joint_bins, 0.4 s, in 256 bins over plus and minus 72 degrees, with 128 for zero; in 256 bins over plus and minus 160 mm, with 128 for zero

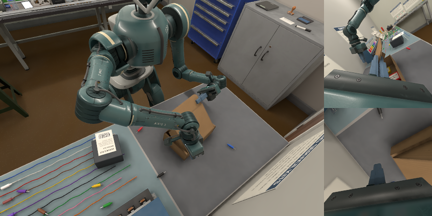R joints 109 42 -122 98 87 -56 -8, 546 -208 138, 33 6 -94, -86 44 -27, 0. L joints 12 3 -3 105 93 -89 65, 399 15 180, -6 -100 0, -63 4 -78, 2. Torso joints 390. Base. Camera 588 -535 813, -35 49 -79, 74 67 9

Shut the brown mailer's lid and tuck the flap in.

112 88 135 84 149 113 92 0 128 128 128 128 128 128 128 0 127 128 128 128
